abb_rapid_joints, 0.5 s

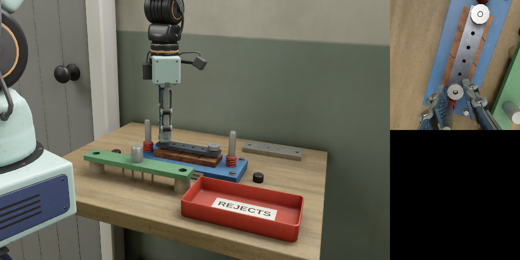R joints -7 24 1 118 -2 37 50, 446 59 83, 1 -1 -100, -64 -77 0, 26. Torso joints 382. Base. Camera -134 -499 355, 74 59 -31, 63 -77 3
MoveAbsJ [-7.1,24.3,1.4,118.5,-1.6,37.0,49.6], vmax, fine, tool0;
g_MoveTo 26.4;
Set_torso [382.4];
Set_base [0.0,0.0,0.0];

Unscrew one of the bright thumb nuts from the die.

MoveAbsJ [-4.1,24.4,4.9,118.3,-3.8,37.2,34.8], vmax, fine, tool0;
g_MoveTo 38.6;
